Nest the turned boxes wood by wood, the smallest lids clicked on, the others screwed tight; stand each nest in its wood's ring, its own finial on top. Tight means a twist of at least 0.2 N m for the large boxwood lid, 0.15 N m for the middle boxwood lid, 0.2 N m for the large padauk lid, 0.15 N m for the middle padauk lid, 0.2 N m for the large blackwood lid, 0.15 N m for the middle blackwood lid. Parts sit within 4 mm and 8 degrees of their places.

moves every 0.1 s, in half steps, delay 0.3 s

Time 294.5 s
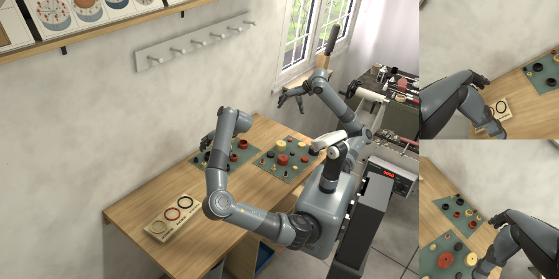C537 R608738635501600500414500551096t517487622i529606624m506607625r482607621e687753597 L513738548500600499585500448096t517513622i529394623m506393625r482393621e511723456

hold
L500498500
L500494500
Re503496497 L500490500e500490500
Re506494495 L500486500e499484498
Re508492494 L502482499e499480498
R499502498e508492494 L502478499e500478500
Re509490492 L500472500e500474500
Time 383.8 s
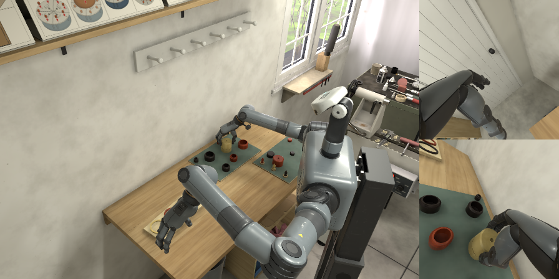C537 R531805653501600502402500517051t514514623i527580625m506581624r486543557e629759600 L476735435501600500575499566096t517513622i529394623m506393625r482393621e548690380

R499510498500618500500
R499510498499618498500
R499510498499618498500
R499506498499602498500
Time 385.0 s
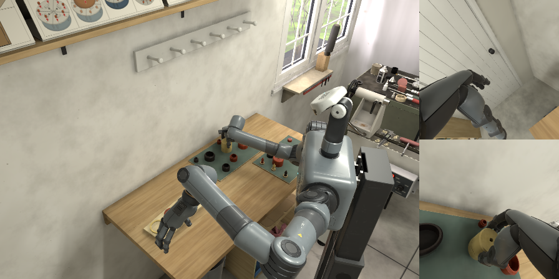C537 R532805652501600501465500594051t517514623i527581625m506581624r486543557e615774585 L476735435501600500575499566096t517513622i529394623m506393625r482393621e548690380

R501496504500386503500
R501496504500390503500
R501494504498390501500
R500496503498390501500
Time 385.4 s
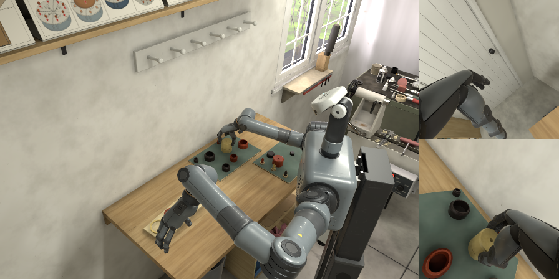C537 R532805652502600502403501523051t517514623i527581625m506581624r486543557e630760599 L476735435501600500575499566096t517513622i529394623m506393625r482393621e548690380

R498496504498388501500
R497494503498392501500
R498492501498432501500
hold
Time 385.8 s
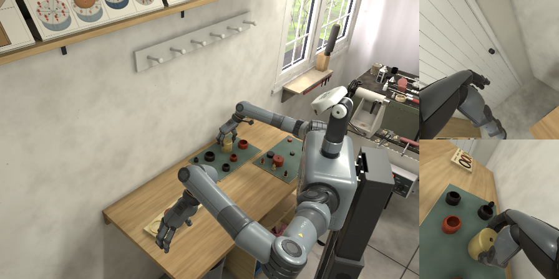C537 R533805653501600502418502443051t517514623i527581625m506581624r486543557e613750608 L476735435501600500575499566096t517513622i529394623m506393625r482393621e548690380

hold
R502496499500500500500
hold
hold
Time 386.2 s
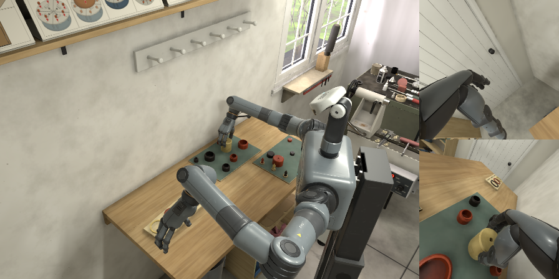C537 R532804654500600501438501421051t517514623i527581625m506581624r486543557e603745610 L476735435501600500575499566096t517513622i529394623m506393625r482393621e548690380

R500510500
R503516497500508500500
R503510497500548500500
R505510496500592500500
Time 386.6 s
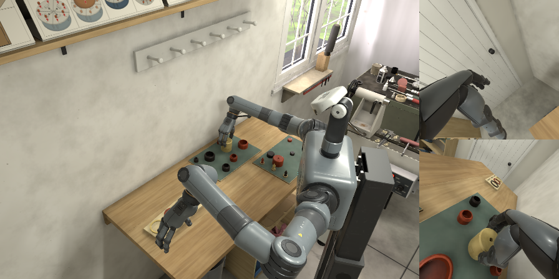C537 R532805654500600501438501421051t517513623i527581625m506581624r486543557e602746610 L476735436501600500575499566096t517513622i529394623m506393625r482393621e548690380

R505510496500608500500e617546469
R505510496499608498500e598542462
R500510497498606501500e574540458
R499510496500606500500e547546454
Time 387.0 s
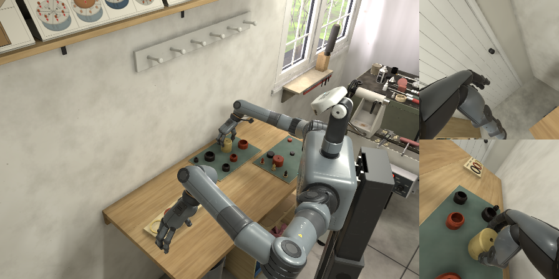C537 R532805653500600502410501457051t516513623i527580625m506581624r486543557e615750608 L476735435501600500575499566096t517513622i529394623m506393625r482393621e548690380

R499510496500610500500e515556446
R499510496500614500500e482566440
R497508497500616500500
R496508498500616500500
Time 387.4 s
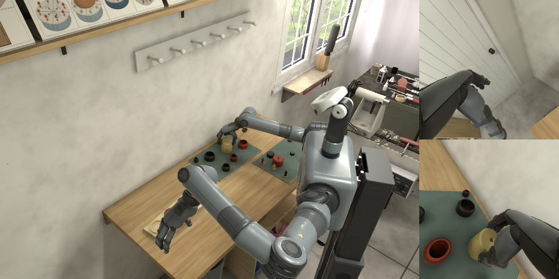C537 R532805653501600502406500535051t516513623i527580625m506581624r486543557e631759600 L476735435501600500575499566096t517513622i529394623m506393625r482393621e548690380

R496508498500618500500
R496508498499618498500
R496502498499586498500
R497494497500538497500
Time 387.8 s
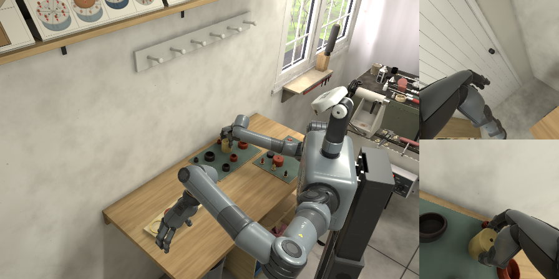C537 R532805653500600501467499594051t516513623i527580625m506581624r486543557e622772588 L476735435501600500575499566096t517513622i529394623m506393625r482393621e548690380

R502492499500480497500e522496511
R504494502500424500500e577492522
R506494501500392500500
R506494498500384500500
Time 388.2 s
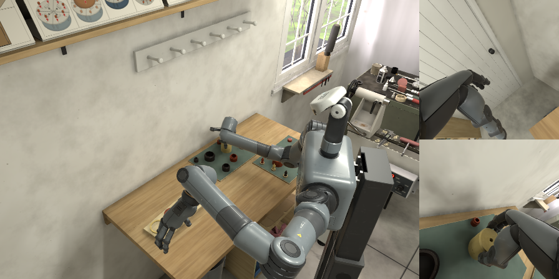C537 R531805652500600501513499599051t517513623i527580625m506581624r486543557e605775583 L476735435501600500575499566096t517513622i529394623m506393625r482393621e548690380

R503496500500382500500
R501498502500382503500
R500496503500386503500
R501496502500392503500
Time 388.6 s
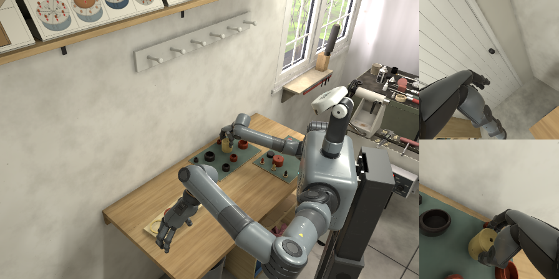C537 R532805652502600501430500572051t517513623i527580625m506581624r486543557e627768591 L477735435501600500575499566096t517513622i529394623m506393625r482393621e548690380

R503494503498394501500
R501494504498392501500
R498494504498388501500
R497496503498386501500
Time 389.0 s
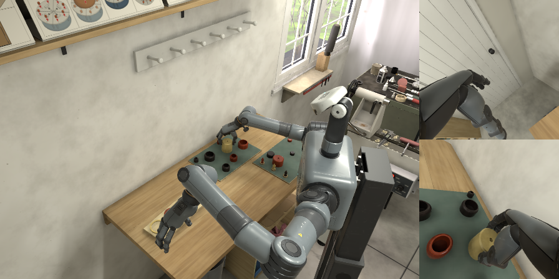C537 R533805652502600502400502496051t517513623i527580625m506581624r486543557e628755604 L476735435501600500575499566096t517513622i529394623m506393625r482393621e548690380

R497496503498402501500
R497504500498446501500
R500510497500500500500
R505508496500550500500
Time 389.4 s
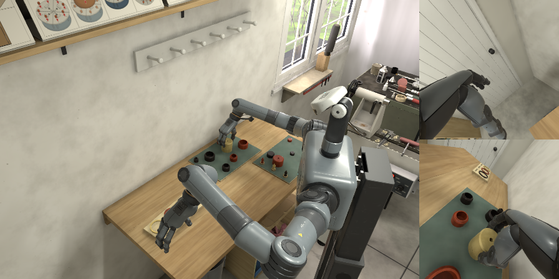C537 R533805654500600502428502431051t517513623i527580625m506581624r486543557e612748609 L476735436501600500575499566096t517513622i529394623m506393625r482393621e548690380

R505508496499582498500
R503510497499594498500e601538475
R499508498500596500500
R499508498500596500500
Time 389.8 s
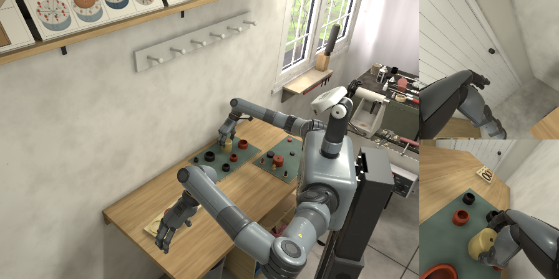C537 R533805653500600502420501439051t516513623i527580625m506581624r486543557e609747609 L476735435501600500575499566096t517513622i529394623m506393625r482393621e548690380

R500508497498596501500e555536463
R500508497498596501500e530548455
R497508497500596500500e504556451
R497510497502596499500e478558448
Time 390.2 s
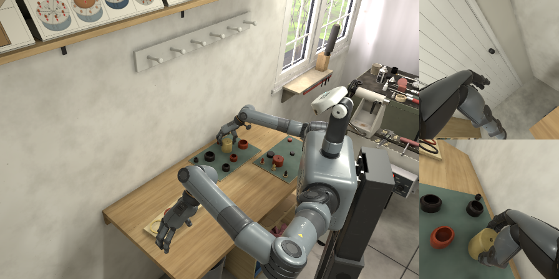C537 R532805653501600501400501507051t516513623i527580625m506581624r486543557e628754604 L476735435501600500575499566096t517513622i529394623m506393625r482393621e548690380

R497510497500582500500
R497510497500544500500
hold
hold
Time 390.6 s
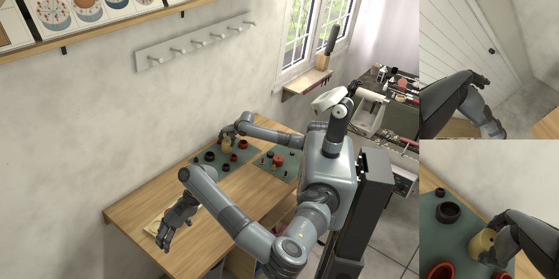C537 R532806652500600501433499574051t516513623i527580625m506581624r486543557e628767592 L476735435501600500575499566096t517513622i529394623m506393625r482393621e548690380

R501512502499518498500
R500514500499532498500
R500518500499538498500
R500520500499538498500
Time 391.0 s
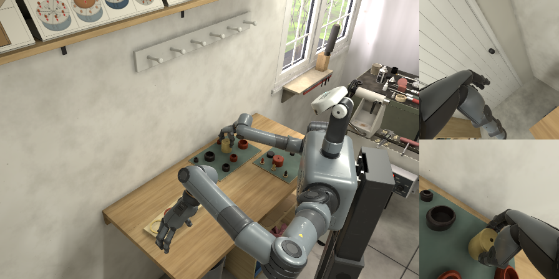C537 R532806652500600502438498578051t516513623i527580625m506581624r486543557e627768591 L477735435501600500575499566096t517513622i529394623m506393625r482393621e548690380

R500522500497538497500
R500524500497538497500
R501524502497528497500
R501524502497520497500t509538490m499480496
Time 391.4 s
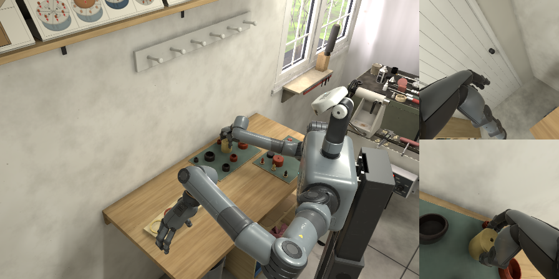C537 R531806652500600502461498592051t514514623i527580625m506581624r486543557e622771588 L476735435501600500575499566096t517513622i529394623m506393625r482393621e548690380

R503524500497516497500t507538490m500480495
R498504504500494500500
hold
hold
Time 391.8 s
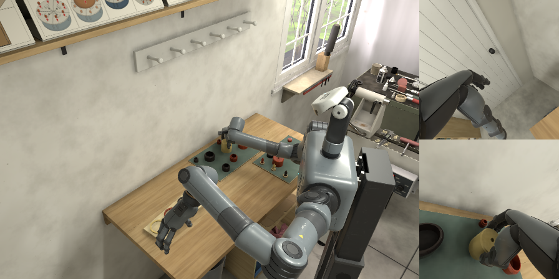C537 R531806652500600503479498598050t513514623i527580625m506582624r486543557e616773586 L477735435501600500575499566096t517513622i529394623m506393625r482393621e548690380

hold
hold
R500488503
R501472502
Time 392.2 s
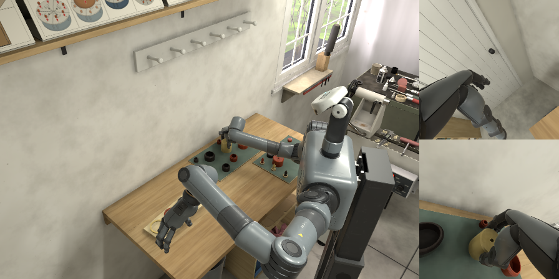C537 R531806652500600503474497597051t514514623i527580625m506581624r486543557e617773587 L476735435501600500575499566096t517513622i529394623m506393625r482393621e548690380

R500474503
hold
hold
hold
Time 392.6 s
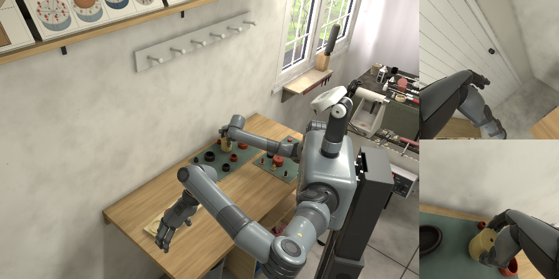C537 R531802653500600502474498597051t514514623i527580625m506581624r486543557e617772587 L476735436501600500575499566096t517513622i529394623m506393625r482393621e548690380

Rt504538490
R499496498
R494478489
R487458475500496500500
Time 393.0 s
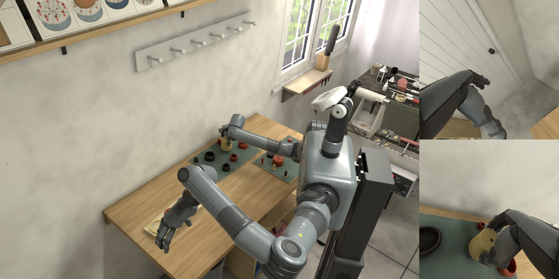C537 R531802653500600503475498597051t514514623i527580625m506581624r486543557e617772587 L476735435501600500575499566096t517513622i529394623m506393625r482393621e548690380

R468458441500486500500
R447468409500478500500
R435482395498472501500e481506490
R434492391497470500500e480506491
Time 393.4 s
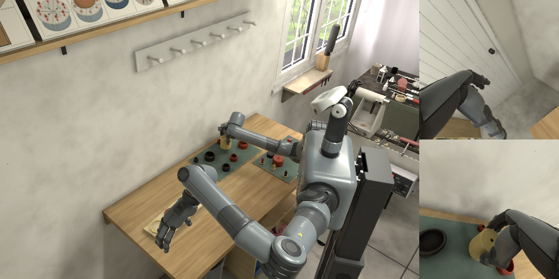C537 R529796649500600503472498596050t513514623i527580625m506582624r486543557e616772587 L476735436501600500575499566096t517513622i529394623m506393625r482393621e548690380

R436498393499470498500
R436498393500470500500
R437498391498468501500
R436496390498468501500
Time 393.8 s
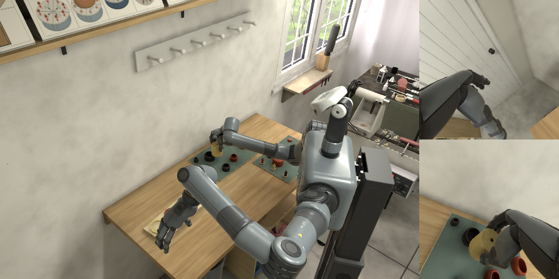C537 R515793625500600502453498588051t513514623i527580625m506581624r486543557e612774585 L476735435501600500575499566096t517513622i529394623m506393625r482393621e548690380

R434496391498470501500
R436498393498470501500e455496485
R437498391500470500500
R437498391500470500500
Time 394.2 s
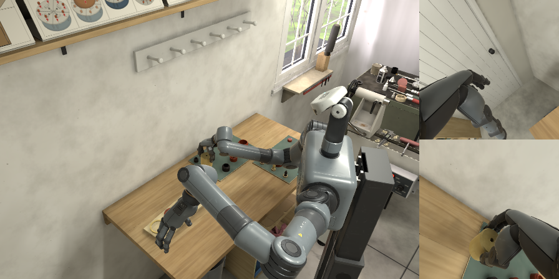C537 R499793598500600502431498573050t513514623i527580625m506581624r486543557e601776580 L476735435501600500575499566096t517513622i529394623m506393625r482393621e548690380

R436496390498468501500
R436496390498468501500
R437498391497470500500
R436498393500470500500
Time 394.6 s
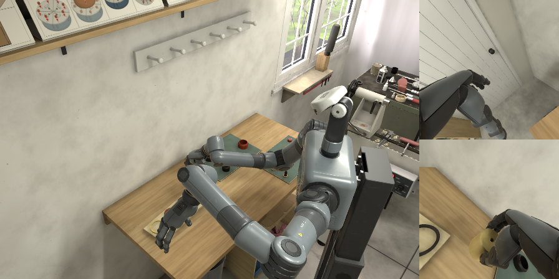C537 R485793574500600502416499554051t513514623i527580625m506581624r486543557e590774575 L476735435501600500575499566096t517513622i529394623m506393625r482393621e548690380

R436496393500470500500e439478470
R437496391498470501500e439474467
R437496388498470501500e438466468
R437498388498468501500e433452478
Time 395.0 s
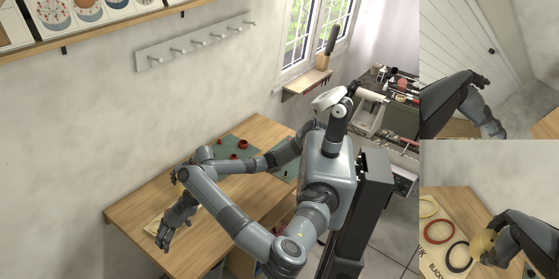C537 R471793550500600501406500534051t513514623i527580625m506581624r486543557e576770567 L476735435501600500575499566096t517513622i529394623m506393625r482393621e548690380

R439500390498468501500e429436489
R441500396498470501500e427424490
R451504421498478501500e442434483
R466506445498486501500e466460474
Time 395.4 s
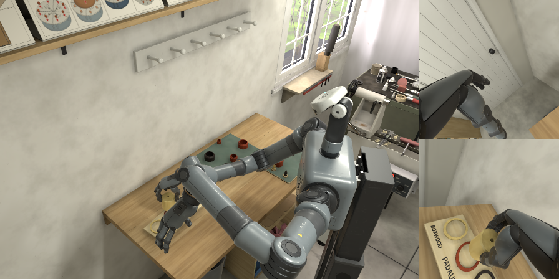C537 R458793528500600501401500513051t513514623i527580625m506582624r486543557e565763562 L476735435501600500575499566096t517513622i529394623m506393625r482393621e548690380

R483506470498492501500
R495502491498496501500
R500502500
R501500502
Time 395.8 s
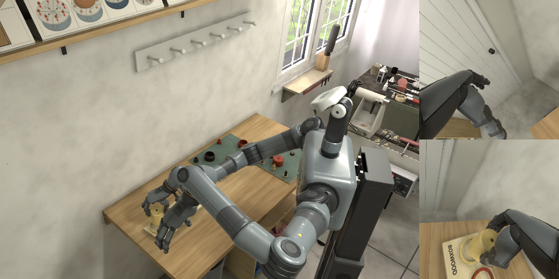C537 R449794512500600501400500498051t513514623i527580625m506582624r486543557e552750557 L476735435501600500575499566096t517513622i529394623m506393625r482393621e548690380

hold
hold
hold
R504518502
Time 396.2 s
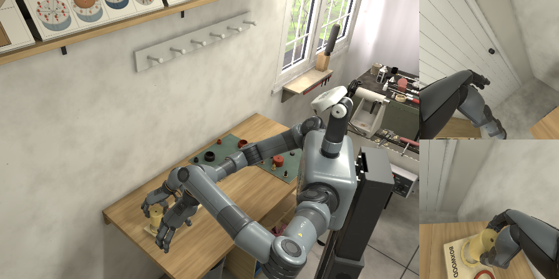C537 R449795512500600501400500497051t513514623i527580625m506582624r486543557e552750556 L476735435501600500575499566096t517513622i529394623m506393625r482393621e548690380

R505536503
R504536502
R501524502
R500516500
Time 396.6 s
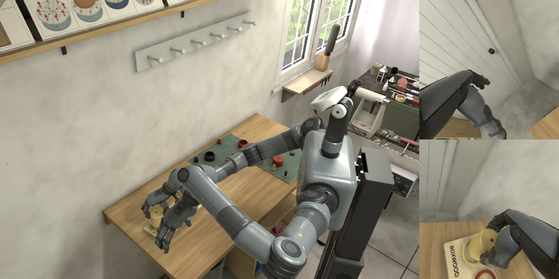C537 R449799512500600501400500497051t513514623i527580625m506582624r486543557e553751556 L476735435501600500575499566096t517513622i529394623m506393625r482393621e548690380

R500512500
R502510499
R501510502
hold
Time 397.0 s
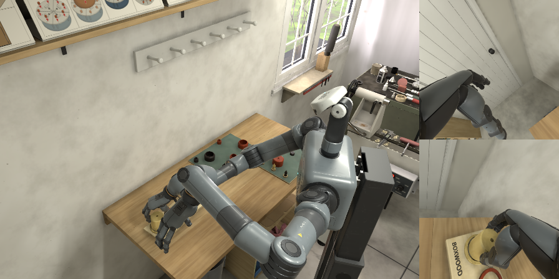C537 R449803512500600501400500497051t513514623i527580625m506582624r486543557e553752555 L476735435501600500575499566096t517513622i529394623m506393625r482393621e548690380

hold
hold
R500502500t503520497i499490499m500490498
Rt500499500i500499500m500499500
Ri500501500m500501500
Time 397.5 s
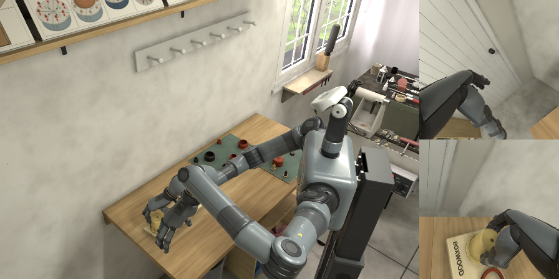C537 R449804512500600501400500497050t513514623i527580625m506581624r486543557e553752555 L476735435501600500575499566096t517513622i529394623m506393625r482393621e548690380

Rt500499500i500502500m500502500
Ri500502500m500502500
Rt500499500i500503500m500503500
Rt502491500i501508500m500508500r500498504
R500500500t504491500r500498506
